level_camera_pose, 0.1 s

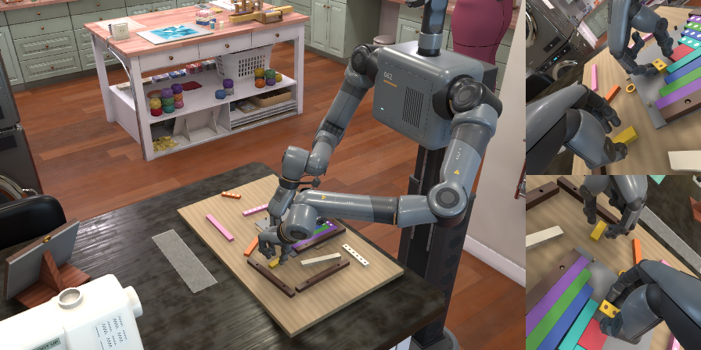R 61 950 1254, 28 94 19, -78 33 -53, 24, tips 17 27 124, 25 67 125, 6 67 125, -13 40 66. L 17 950 1104, -2 100 3, 68 4 -73, 25, tips 17 -26 124, 25 -67 125, 6 -68 125, -13 -41 67. Base. Camera 997, -1 52 85, 100 2 0
R515737563528594519422533447024t500500500i500500500m500500500r500500500 L504737526498600503568504427025t500500500i500500500m500500500r500500500 B500500500

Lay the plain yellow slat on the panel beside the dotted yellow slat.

R518737565528594519422533447024r500500501 L504740526498600503568504427021t500497500i500503500m500503500
